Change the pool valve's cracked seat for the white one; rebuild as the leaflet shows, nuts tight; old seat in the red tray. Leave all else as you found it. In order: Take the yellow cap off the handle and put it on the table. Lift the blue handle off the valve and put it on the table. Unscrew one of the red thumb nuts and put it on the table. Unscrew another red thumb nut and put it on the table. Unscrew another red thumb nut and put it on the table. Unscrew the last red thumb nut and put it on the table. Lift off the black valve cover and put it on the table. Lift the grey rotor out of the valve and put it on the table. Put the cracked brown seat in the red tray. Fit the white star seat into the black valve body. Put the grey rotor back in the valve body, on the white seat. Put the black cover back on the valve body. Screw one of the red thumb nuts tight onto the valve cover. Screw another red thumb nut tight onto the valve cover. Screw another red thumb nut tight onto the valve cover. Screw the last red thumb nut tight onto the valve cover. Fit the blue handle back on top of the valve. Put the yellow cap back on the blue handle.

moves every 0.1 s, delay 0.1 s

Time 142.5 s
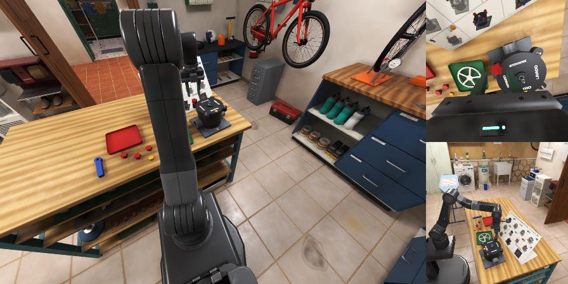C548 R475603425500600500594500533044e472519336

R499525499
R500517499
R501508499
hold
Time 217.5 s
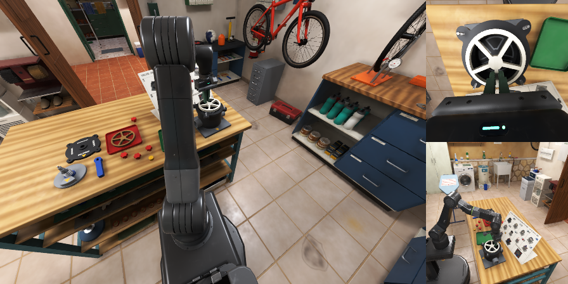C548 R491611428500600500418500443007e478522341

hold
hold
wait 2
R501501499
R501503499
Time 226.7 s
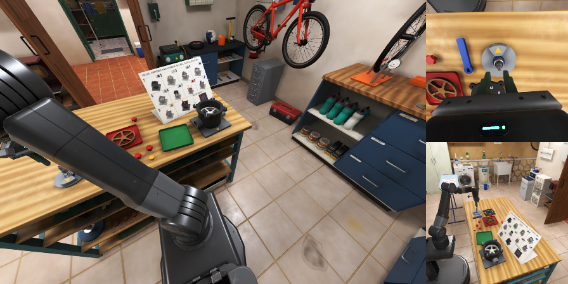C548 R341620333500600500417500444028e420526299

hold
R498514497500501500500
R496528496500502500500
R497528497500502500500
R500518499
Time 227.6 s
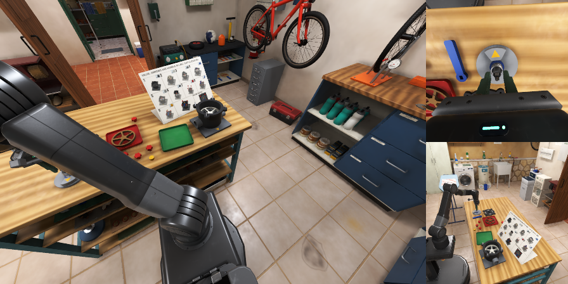C548 R340631332500600500416500446028e415529299

R501499500
hold
hold
hold
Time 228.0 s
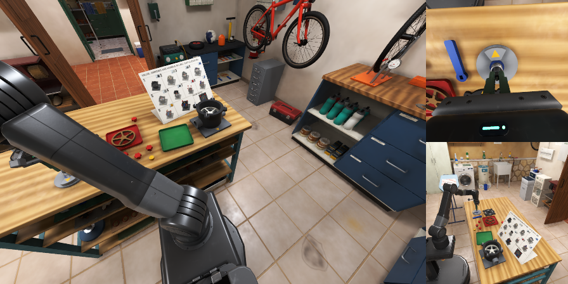C548 R340631332500600500416500446008e415529299

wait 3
R507488503
R516477508
R529473516
R540475523
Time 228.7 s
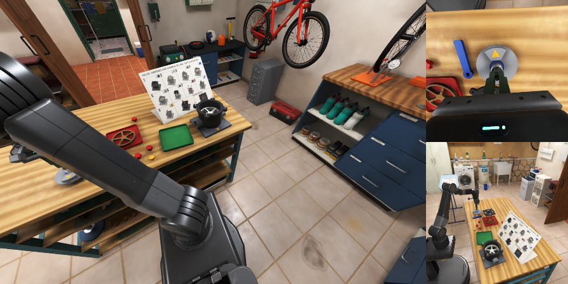C548 R346624336500600500416500446008e422524300

R545478526
R546480526
R546482526500499500500
R547482526
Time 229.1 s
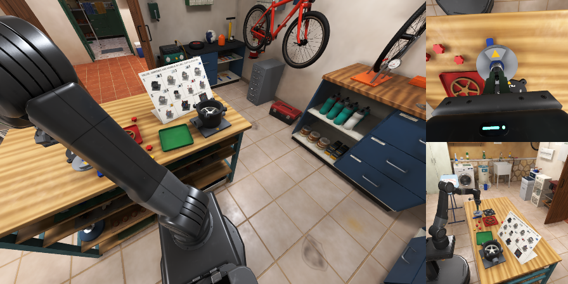C548 R368615348500600500416499445008e436517302

R548482526
R547483526
R547484526
R547484527
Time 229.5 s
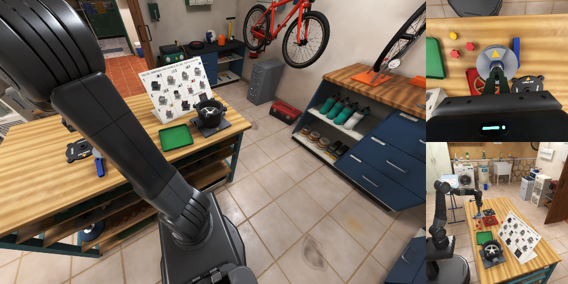C548 R386609358500600500416499445008e450512303

R548484527
R548485527
R547485527
R547485527
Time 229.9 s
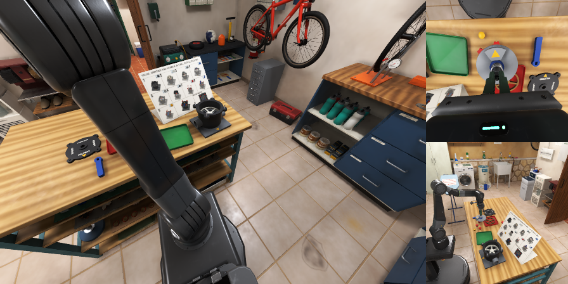C548 R406603370499600500416499445008e460509303

R548486527
R548487527
R547487527500499499500
R547487528
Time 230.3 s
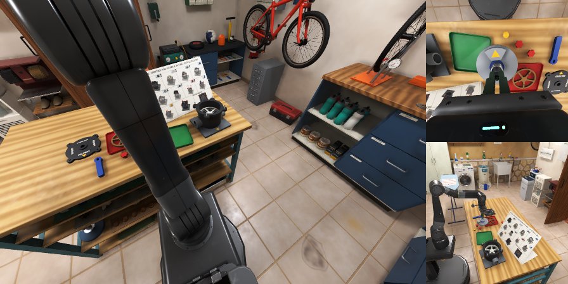C548 R429597383500600499417499444008e466509303

R548488528
R548488528501500500500
R548489528
R548490527
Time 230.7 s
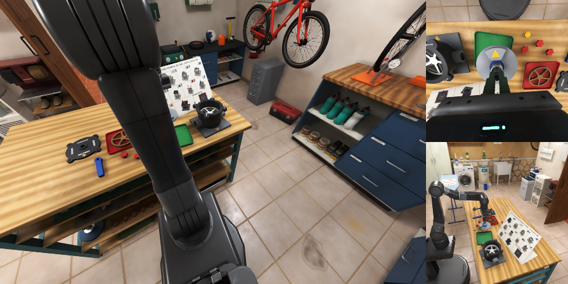C548 R447593394499600500417499444008e469509307

R548491528
R548491528
R548493528
R548494527500499499500
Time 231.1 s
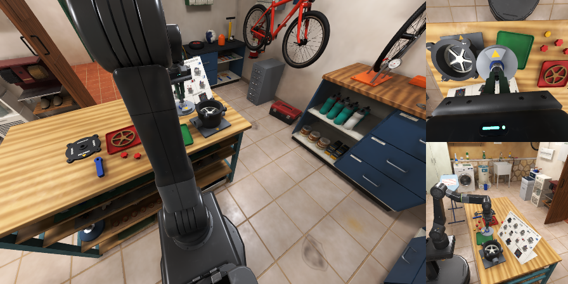C548 R468589406499600500417499444008e473511315

R548496528
R547500527
R545508526
R541514523
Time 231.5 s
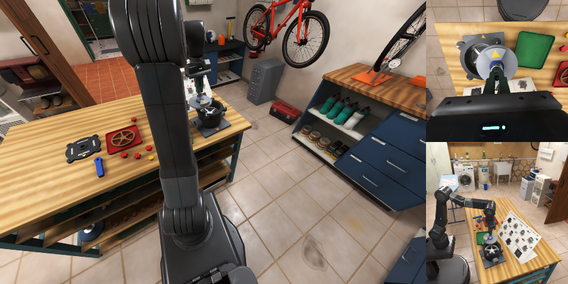C548 R489590418500600500417500444008e477515327

R526519514
R510519505
R501511500
hold
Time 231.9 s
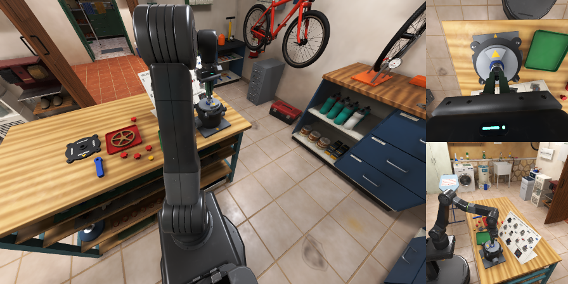C548 R496598422500600500417500444008e479518333

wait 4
R499499497
R498499497
hold
hold
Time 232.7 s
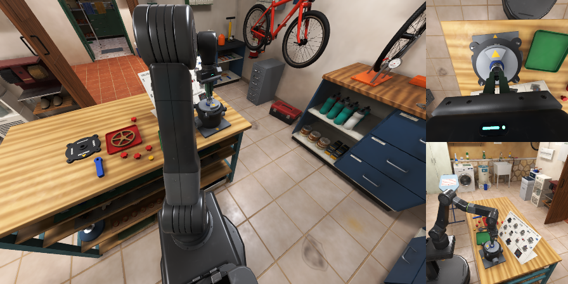C548 R495598421500600500417500444008e479517333

hold
R500499499
R500501499
R500502499500501500500
R500504499
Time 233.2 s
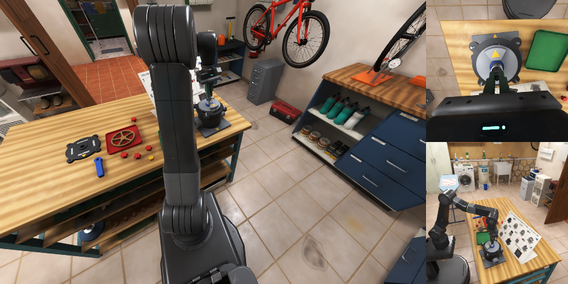C548 R496599422500600500417500444008e479518333

R500504499
R500504499
R500504499
R499504498
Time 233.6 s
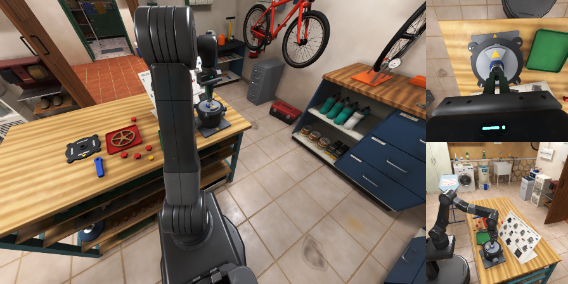C548 R496602422500600500417500444008e479518334

R499504498
R500504499
R500504499
R500504499
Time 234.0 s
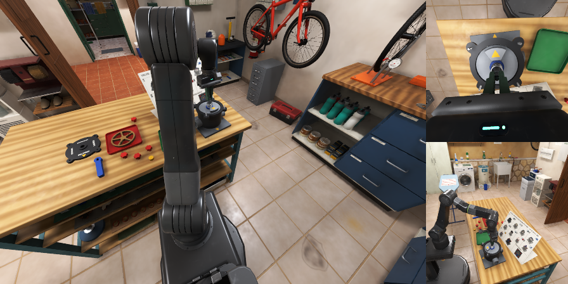C548 R496604422500600500417500444008e479518334

R499504499
R499504499
R500504498
R500503498
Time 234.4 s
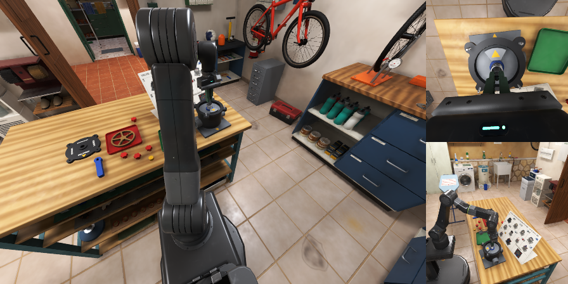C548 R496606422500600500417500444008e479519335

R500503499
R499504499
R499505499
R500504499
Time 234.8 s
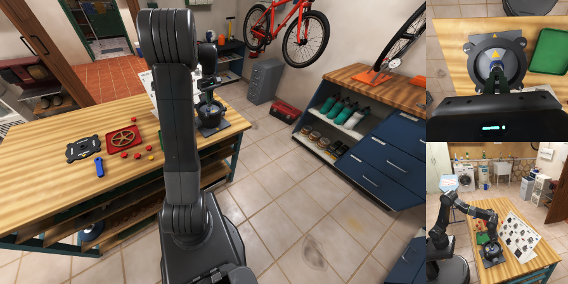C548 R496609422500600500417500444008e479519336

R500504499
R500503498
hold
hold
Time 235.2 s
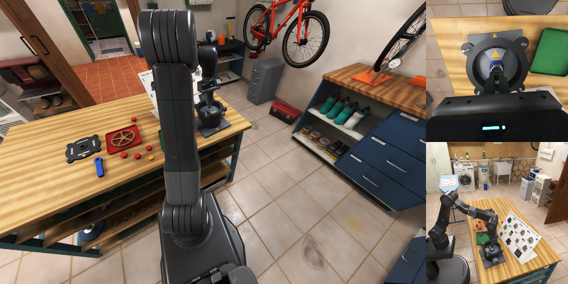C548 R496610422500600500417500444008e479519336

R499499499500500500520
hold
hold
R500499499
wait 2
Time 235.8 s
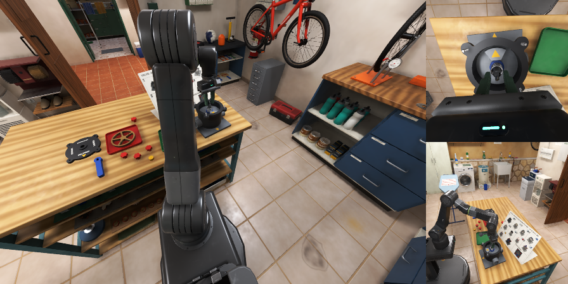C548 R496610422500600500417500444028e479519336

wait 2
R500489498
R498478498
R488473495501499500500
R475475492500498500526
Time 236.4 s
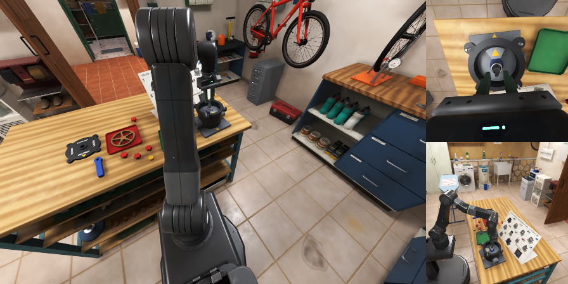C548 R494603421500600500417500444028e478518333

R461483487500497500500
R452492485500497500500
R449498483500497500500
R449501483500496500500
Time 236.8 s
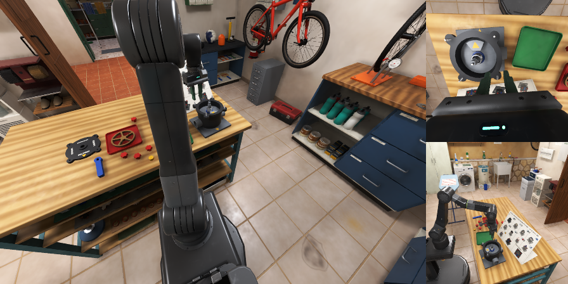C548 R475599415500600500420500440043e473515326

R449503484500496501500
R449504484500497501500
R449505483500497500500
R449506484500496500500
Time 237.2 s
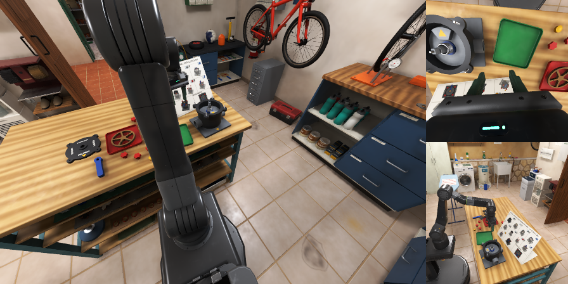C548 R452601409501600500423501436054e466514322

R450507484500496501500
R450507484500497501500
R450507484500497501500
R450508484500496500500
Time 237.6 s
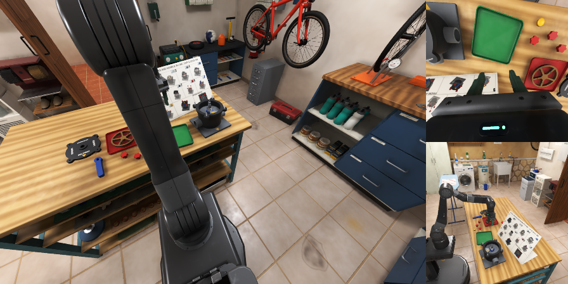C548 R430604402500600500427500432054e459514320

R450508484500496500500
R450509484500497501500
R451510484500497501500
R451509484500496501500
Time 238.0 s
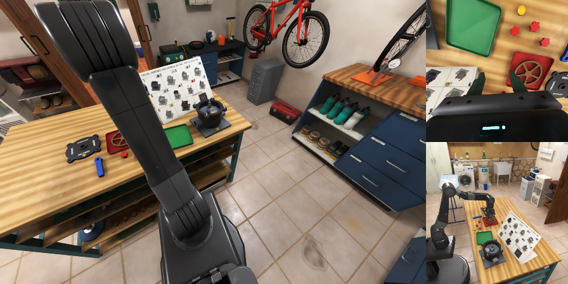C548 R408608396501600500430501428054e450516320

R450509484500496501500
R451510484500497501500
R451511484500497500500
R451511484500496500500
